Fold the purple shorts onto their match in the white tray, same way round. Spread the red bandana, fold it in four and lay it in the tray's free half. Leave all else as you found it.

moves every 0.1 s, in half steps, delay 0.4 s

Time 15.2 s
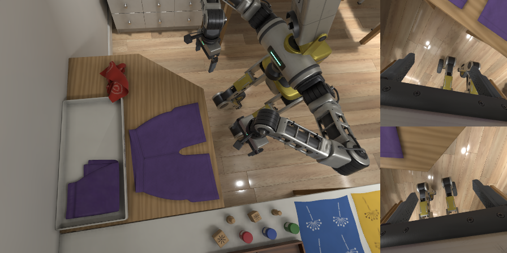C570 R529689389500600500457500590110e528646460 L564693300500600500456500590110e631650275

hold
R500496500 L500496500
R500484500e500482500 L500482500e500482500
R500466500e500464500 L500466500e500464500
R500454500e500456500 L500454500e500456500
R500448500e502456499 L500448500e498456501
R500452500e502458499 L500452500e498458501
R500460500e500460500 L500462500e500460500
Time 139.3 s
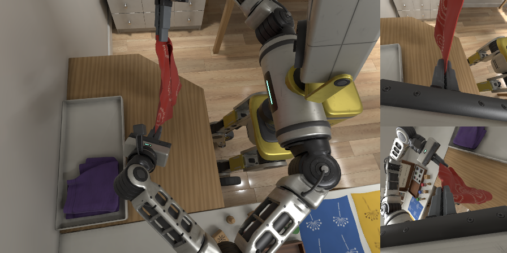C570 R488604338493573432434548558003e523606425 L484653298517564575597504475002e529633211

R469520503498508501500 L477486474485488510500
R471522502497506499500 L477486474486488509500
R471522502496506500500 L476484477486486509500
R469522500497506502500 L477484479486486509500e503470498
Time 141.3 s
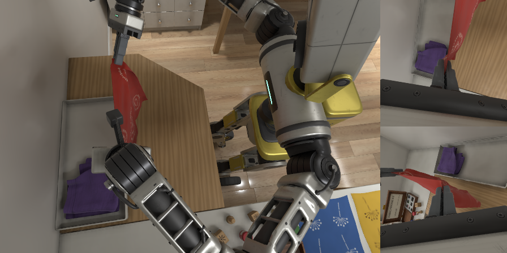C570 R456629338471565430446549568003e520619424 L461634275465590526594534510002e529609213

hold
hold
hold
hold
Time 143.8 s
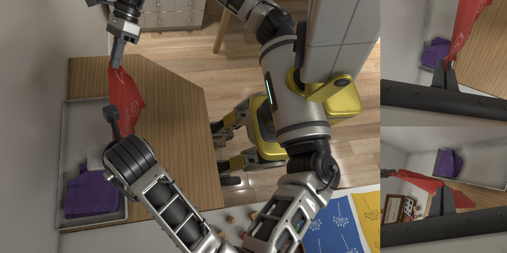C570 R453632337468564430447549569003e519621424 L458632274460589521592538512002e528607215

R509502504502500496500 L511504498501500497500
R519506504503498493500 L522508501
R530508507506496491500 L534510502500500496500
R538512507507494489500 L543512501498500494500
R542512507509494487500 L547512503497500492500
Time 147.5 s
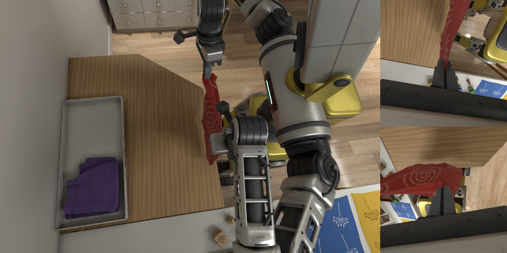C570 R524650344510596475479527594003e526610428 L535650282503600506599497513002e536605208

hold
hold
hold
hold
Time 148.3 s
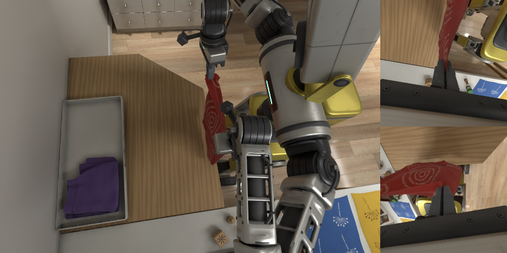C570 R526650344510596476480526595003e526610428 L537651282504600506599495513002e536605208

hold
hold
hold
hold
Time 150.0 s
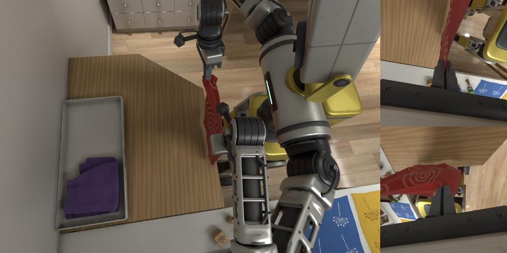C570 R524652344511596476480526595003e525612428 L535652282504600506599495513002e536607207

R469524496 L471526495502500499500
R469526496497502502500 L469526496e500514496
R469526496497502502500 L471526495502500499500e501510497
R470526498496502500500 L472524497503498498500
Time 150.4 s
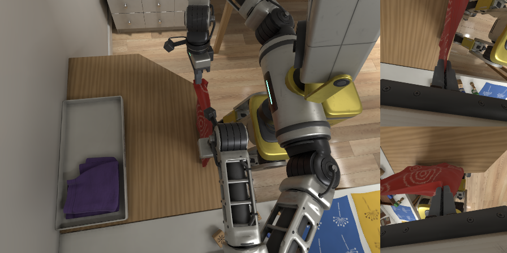C570 R516658343511596473481528594003e524615428 L527658281504600507599495513002e535611206

R470528498 L471526495
R470528498497502502500 L471526495501500497500
R470526498497502502500 L472528497501500497500
R471526499496502500500 L472528497502500499500
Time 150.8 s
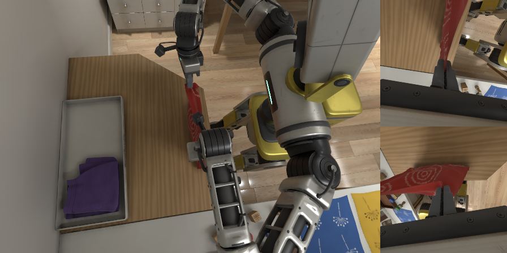C570 R509663342511595471481531593003e523618427 L521664280505600508599494512002e535614206

R470528498 L471528495503500498500
R472528497498502501500 L471526495
R472528497497502502500 L472528497502500499500
R470528498 L472528497502500499500
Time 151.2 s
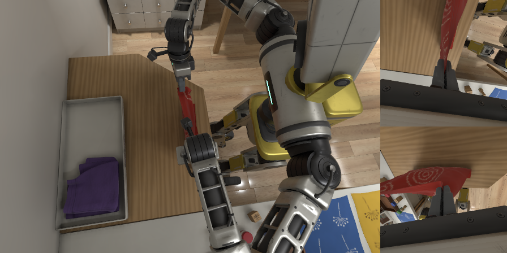C570 R504669341510594468482533592003e522621427 L515669279507599509599492513002e534618206

R473530498496502500500 L472528497502500496500
R472528497 L471528495
R471528499496502500500 L472528497502500499500
R472528497 L473528495502500499500
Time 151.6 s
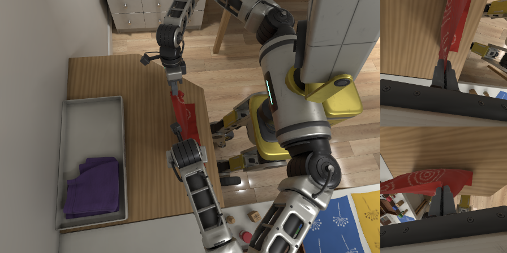C570 R497676340509593465482536592003e521625426 L508676279508599511599491513002e533622207

R473530498497500502500 L473528495
R472528497497502502500 L471528495503500498500
R473528498496502500500 L472528497
R472528497 L472528497501498497500e489508512
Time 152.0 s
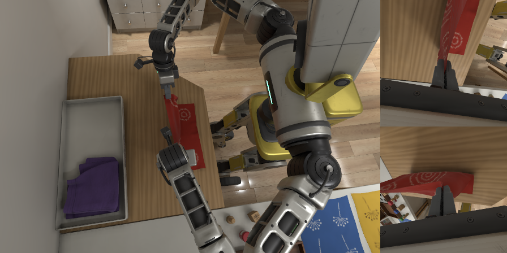C570 R490682340509592462483539590003e520628424 L501682278510599512599489513002e531625208

R472530497498502501500 L472528497501498497500e489506512
R470530498498504501500 L472528497
R473528498497502499500e493510488 L473528495501500497500
R473528498497502499500e491510486 L473528495501500497500
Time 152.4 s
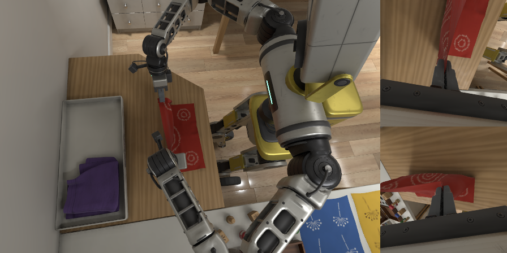C570 R485687339508591459483541590003e518632422 L496688277511598514598487513002e530628210

R473530498e490512485 L473530495
R473530495497502499500e489514483 L473530495502500499500
R472528497 L473528495502500496500
R473530498498502501500 L473528495
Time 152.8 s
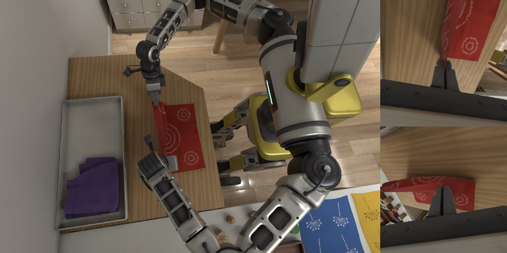C570 R478695338507590457484543589003e516635419 L489695276513598514598485513002e527630213

R473530498498504501500 L472528497501500497500
R473530498497504499500 L472530497
R472528497 L473530495502500499500
R472528497 L473528495502500499500
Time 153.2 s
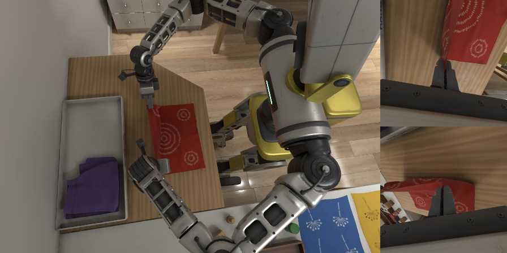C570 R472701337507589455486545588003e514638416 L483701275515598515598483513002e525634216

R472528497498502501500 L472528497501500497500
R473530498497504499500 L472528497
R470528498497502499500 L472528497501500497500
R472526497 L471526495502500496500
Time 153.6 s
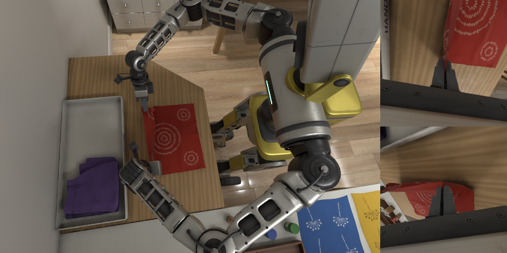C570 R466708337507588453487547587003e512642411 L477708275517597516597481513002e522637221

R472526497 L471526495501500494500
R472526497498502501500 L472526497
R473524498 L473524498501500497500
R476520499 L477520498501498497500
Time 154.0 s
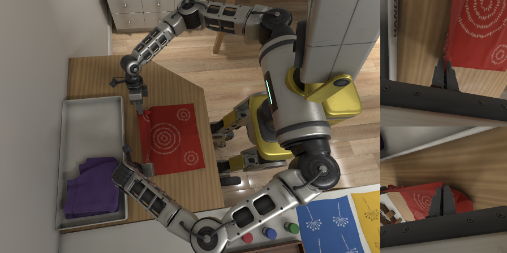C570 R460714336507587452489549587003e510646406 L471714274519597516597479512002e519641227

R483516499500500500500 L483514496
R489510498 L489508498499500498500
R494504499 L494504499
hold
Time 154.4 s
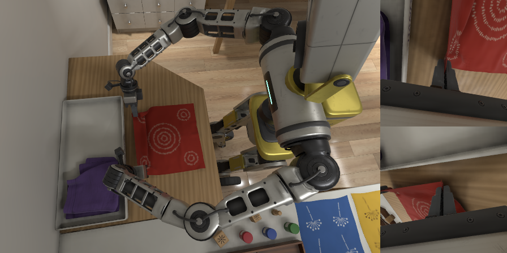C570 R454720335506587451489550586003e509649399 L465720273522596517596476512002e516645236

hold
hold
R497502507513500501511
R498502511527500502523
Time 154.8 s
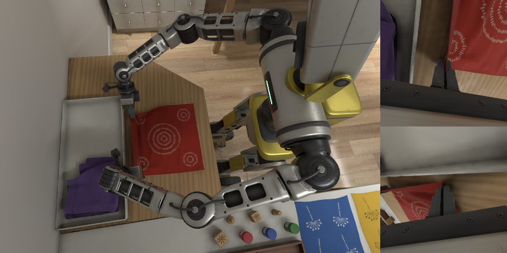C570 R451722335506587451489550586003e508651394 L462722273523596517596475513002e514647241

R499500513534500505500
R499500513536500505515 L500500500
R498502515536500505500
R499502517535500504512
R498502520535500504500
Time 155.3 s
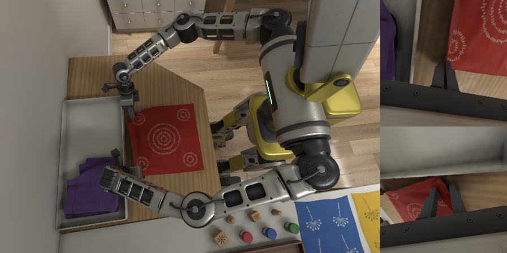C570 R451722336505591459488541590026e507649393 L462722273523596517596475513002e514647241

R496502519531500504505
R497502521518500503500
R496502524
R497502525
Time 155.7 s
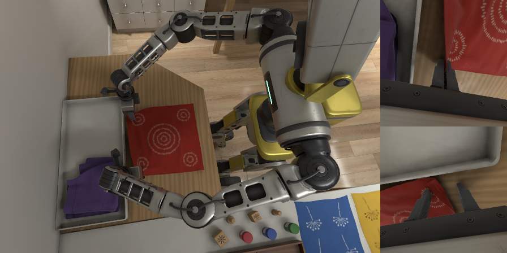C570 R451723339502598482487518598052e504644388 L462722273523596517596475513002e514647241

R498502523
R498500520
R498498520
R496494524
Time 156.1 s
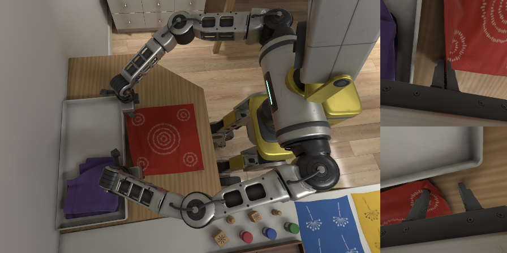C570 R450723344500600500487500599058e503642386 L462722273523596517596475513002e514647241

R496490524
R498482520
R500474519
R501466516
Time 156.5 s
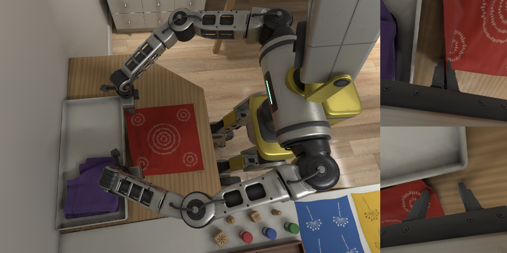C570 R449723348500600500487500599058e503642389 L462722273523596517596475513002e514647241

R501462513
R503464508
R502470506
R502484503
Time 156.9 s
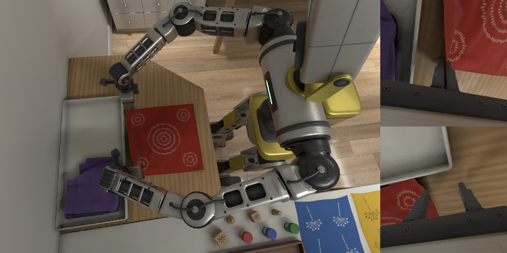C570 R449719354500600500487500599058e504639393 L462722273523596517596475513002e514647241

R500494500
hold
hold
R504496502500510500500 L500498500502500499514
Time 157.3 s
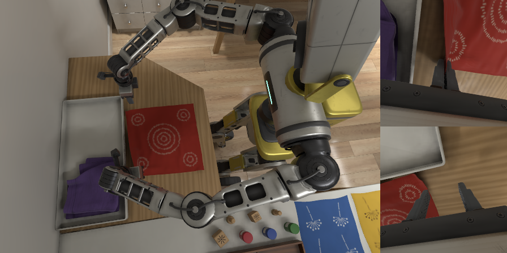C570 R449712356500600500487500599058e504635397 L462722273523596517596475513002e514647241

R508494502500520500500 L500496500502500499528
R510492501500522500500e499486506 L497492499
R510492501502522499500 L494486499500500500510
R508490502500524500500 L496478498
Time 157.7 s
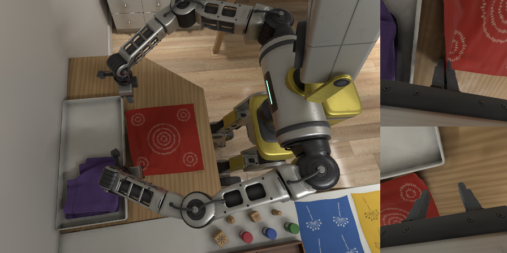C570 R449711356500600500487500599058e504635397 L462722273523596517596475513002e514647241

R508490502500524500500 L498470497498502501510
R508490502500522500500 L500462496497502502500e500474481
R509490499500522500493 L502460496496500505500e502466470
R511492498500518500500 L506472498497500507500e506476468
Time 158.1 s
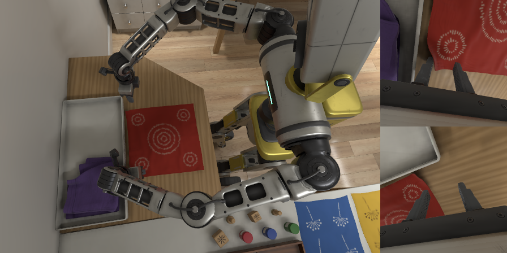C570 R451709356500600500500500600058e505632399 L462721272523596518596474513040e514646241

R512494497500516500500 L511484502498500504500
R516496495500520500500 L515488505498500504500
R521494492500524500500 L518486505496500505500
R521494489500526500500 L520488506496502505500
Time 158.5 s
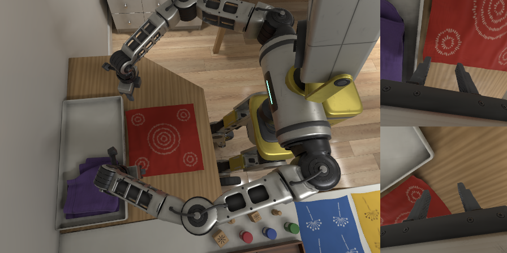C570 R453707356500600500520500598051e505631401 L461713272521596515596477512050e514641237

R521496489500528500500 L522488505496502505500
R522496491500528500500 L522490505496500505500
R524496490500528500500 L522490505496500505500
R523498488500528500500 L523494507496500505500
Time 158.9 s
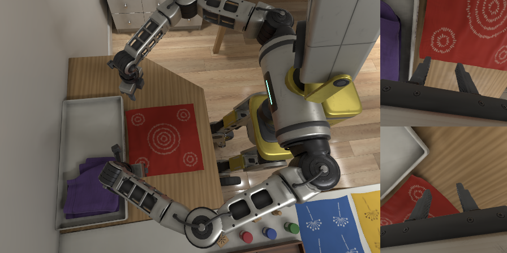C570 R457706355500600500535500594051e506630403 L465709272518598513597481513050e516638231

R523500488500528500500 L523496507498500504500
R523500488500526500500 L522496505498500504500
R523500488500526500500 L523496507496502505500
R523500488500528500500 L523498507496502505500
